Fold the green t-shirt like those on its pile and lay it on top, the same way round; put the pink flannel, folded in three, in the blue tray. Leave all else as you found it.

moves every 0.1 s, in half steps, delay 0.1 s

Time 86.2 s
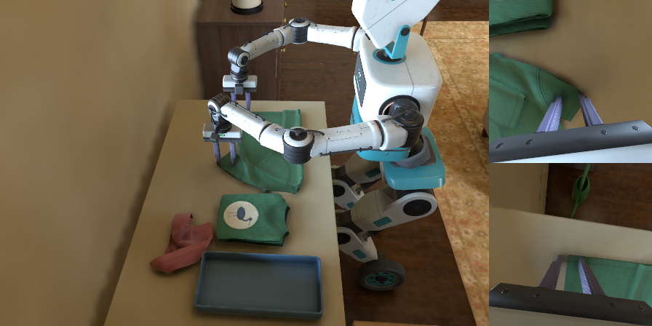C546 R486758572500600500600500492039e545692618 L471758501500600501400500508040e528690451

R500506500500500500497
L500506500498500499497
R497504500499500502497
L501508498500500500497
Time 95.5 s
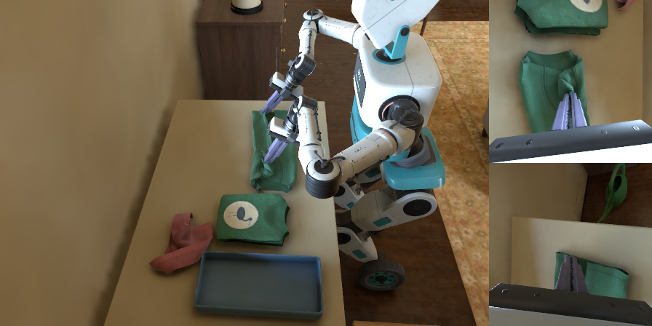C546 R509755571443582505582557493003e563695641 L510752497455589504411455507006e541690419

R500502500
hold
hold
hold
hold
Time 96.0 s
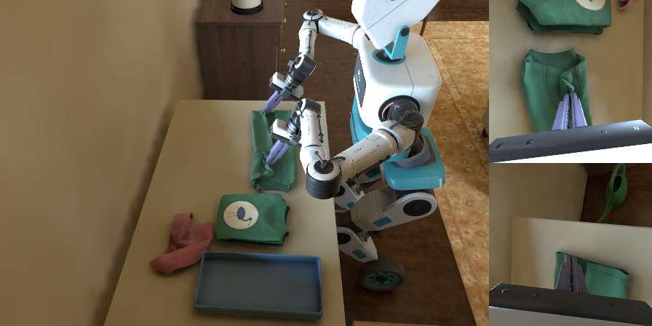C546 R509755571443582505582557493003e563695641 L510753497455589504411454507006e541690419

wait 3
L496490499500500497500
L493476499499500494500
L487464500499498492500
L482460501497498490500
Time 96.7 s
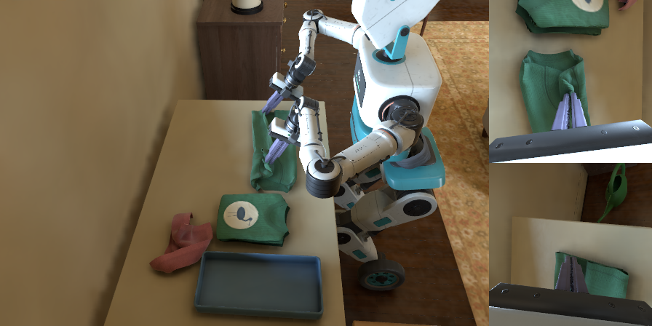C546 R509755571443582505582557493003e563695641 L509750497457590504410457507006e541687420

L476460501499500489500
L476466501499500489500
L472474500500500487500
L468480502500500484500
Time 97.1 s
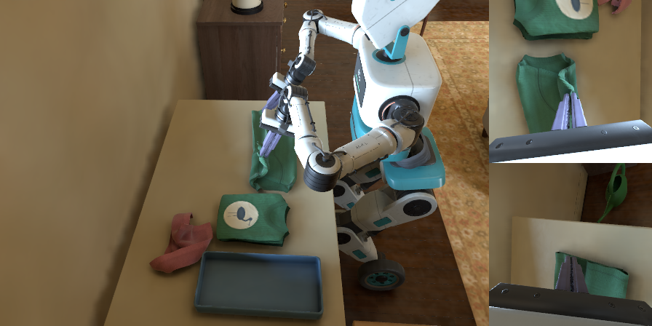C546 R509755571443582505582557493003e563695641 L505742497464593502407464507006e540684421

L463484501498500483500
L460488502498500483500
L458490502499500482500
L455492502499500482500
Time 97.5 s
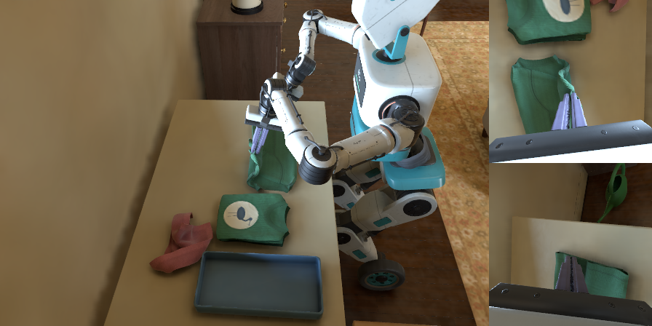C546 R509755571443582505582557493003e563695641 L496738497479598502403478507006e536682428

L455498502498500483500
L456504504498500486500
L455516502499500489500
L453528501499500492500
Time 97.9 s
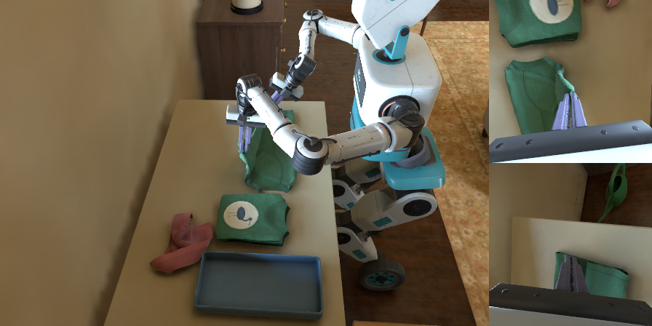C546 R509755571443582505582557493003e563695641 L486738498492600501401492508006e532683437

L456534501498500493500e486506540
Re500496500 L463534501498498493500
L478520503
L494504501500500500500
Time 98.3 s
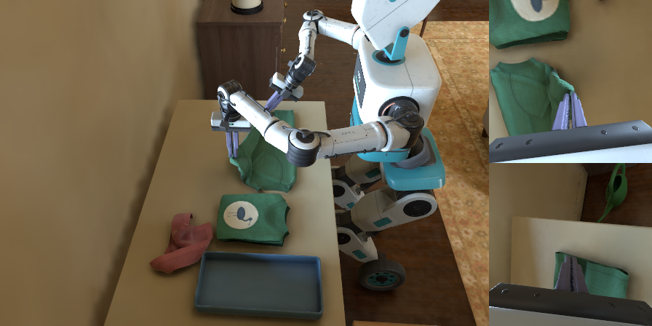C546 R509755571443582505582557493003e563694641 L477745499499600500400499507006e530684444

L514486498500500503500
L528468497499500507500
L539464496501500508500
L544472496501500508500
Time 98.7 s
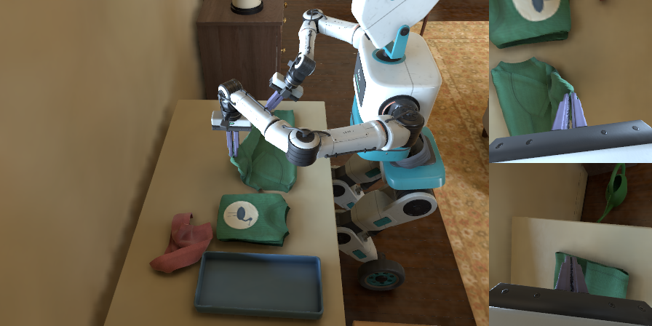C546 R509755571443582505582557493003e563695641 L481741498495600500400495507006e532682439

L544486496501500511500
L544496496502500517500
L544502496501500518500
L545504498502500517500
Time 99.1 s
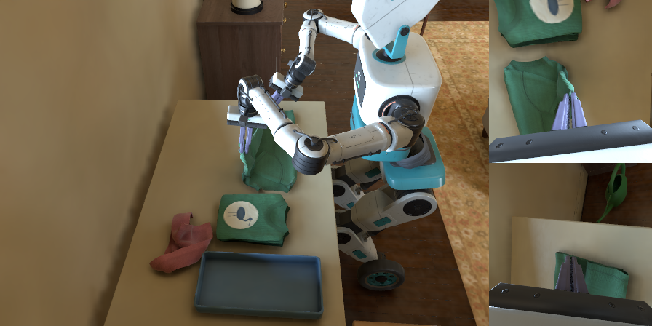C546 R509755571443582505582557493003e563695641 L490739498486599501401486507006e535681431

L542506498502500517500
L540508498502500517500
L538516500500500516500
L536524500500500516500
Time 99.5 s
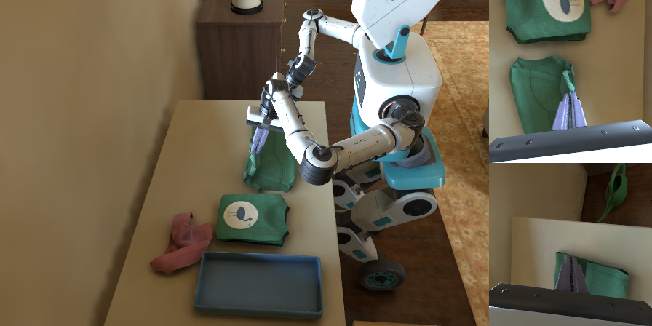C546 R509755571443582505582557493003e563695641 L500740497470595502405470507006e539683423

L531530499502500514500
L530534498501502511500
L528538500500502510500
L526536500500500510500
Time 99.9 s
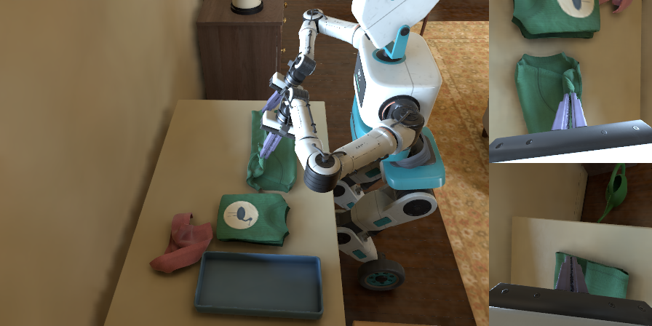C546 R509755571443582505582557493003e563695641 L507747497460592503409460507006e541687420

L518532499501500508500
L510524500
L506512499502500501500
hold
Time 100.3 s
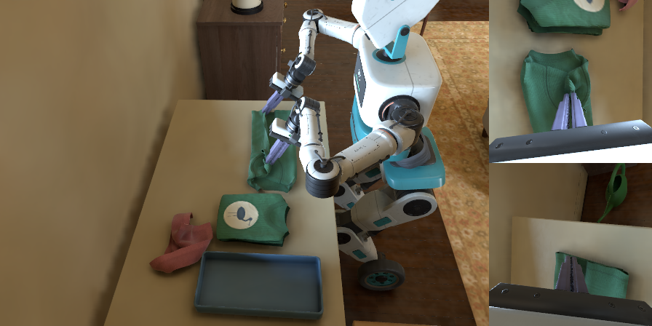C546 R509755571443582505582557493003e563695641 L511753497455589503411455507006e541690419

L500500500
hold
hold
hold
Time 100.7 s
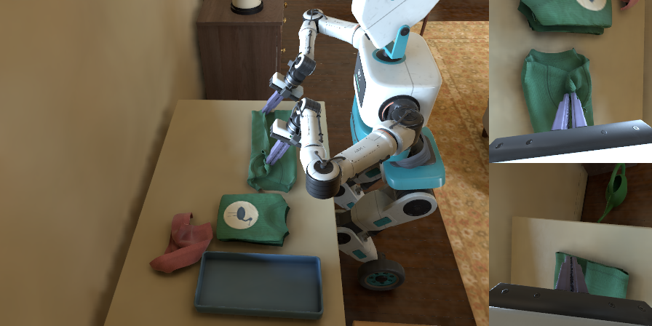C546 R509755571443582505582557493003e563695641 L511753497455589504411455507006e541690419

R500500500500500500533 L500500500499500502530
hold
hold
hold
hold
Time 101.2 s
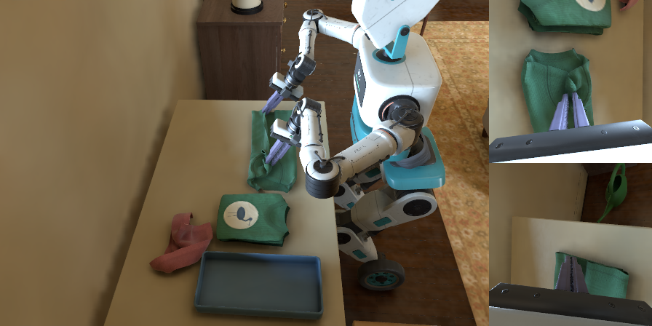C546 R509755571443582505582557493020e563694641 L511753497455589503411454507033e541690420

hold
hold
hold
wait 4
R513510500499500492500 L507498501499500494500
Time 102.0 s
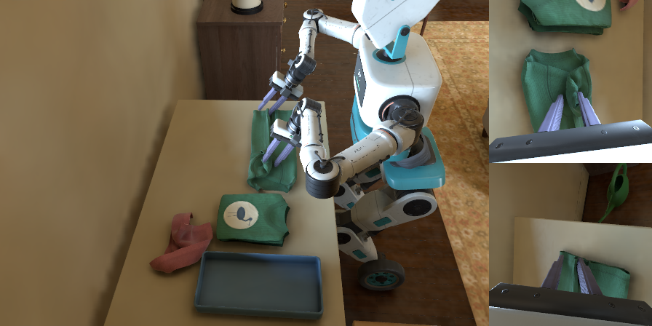C546 R508754571442581505581558493035e563694641 L511753497455589503411454507036e541690420

R521510499498500486500 L517496498500500487500
R528508500499500479500 L525494497499500482500
R534506499498500473500 L532494498499500476500
R535502497498500470500 L534492499498500473500
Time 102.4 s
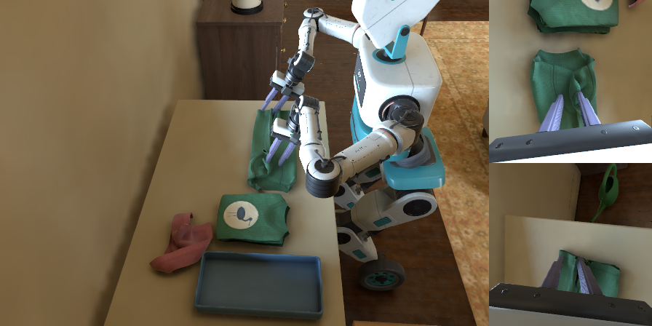C546 R514755571454589504588546493036e563693641 L516752497467594503406467507036e541688420

R535498497498500473500e495496496 L535492497497500472500e496484505
R530494498498498473500e495488496 L532492498497500472500
R521492499498498473500e492482494 L527492501498500473500
R508488499500492477500 L519488505501492480500
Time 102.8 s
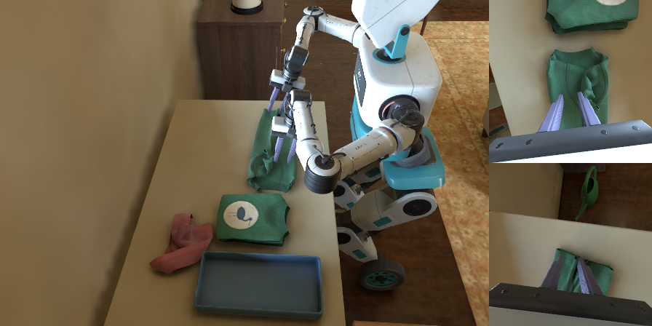C546 R520753571473596502596527493036e562690640 L523750497487599501401487508036e540686421

R500484500501484480500 L512482507500484487500
R493476502501482480500 L508474512499480492500
R488470503501482480500 L508470519499480492500
R480466502501480480500 L506466525501480493500
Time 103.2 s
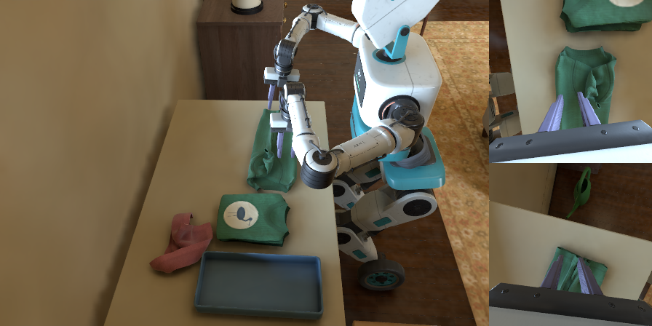C546 R519749571489599500599511506036e560687638 L525745499495600500400495494036e538684425

R475462503501480483500 L506462528501482493500
R475466503501484486500 L504468524499486494500
R479476504502490488500 L502476520501490496500
R486488502 L501486511501494498500
